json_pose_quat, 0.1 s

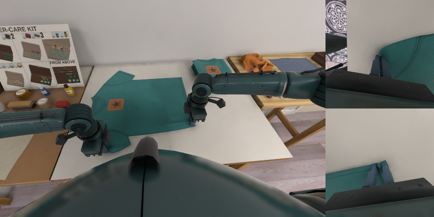R 419 -168 795, 0 1 -100, -100 1 0, 17. L 326 194 795, -1 0 -100, 100 -1 -1, 5. Base. Head -6 52. Camera 104 -7 1298, 62 -6 -78, -10 -100 0
{"right": {"position": [0.419, -0.168, 0.795], "rotation": [0.001, -0.704, 0.710, 0.004], "gripper": 0.017}, "left": {"position": [0.326, 0.194, 0.795], "rotation": [0.003, -0.711, -0.703, 0.002], "gripper": 0.005}, "base": [0.000, 0.000, 0.000], "head": [-0.098, 0.901]}

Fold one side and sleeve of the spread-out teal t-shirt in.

{"right": {"position": [0.419, -0.168, 0.793], "rotation": [-0.001, -0.704, 0.710, 0.005]}, "left": {"position": [0.326, 0.194, 0.793], "rotation": [0.004, -0.711, -0.704, 0.003], "gripper": 0.000}}
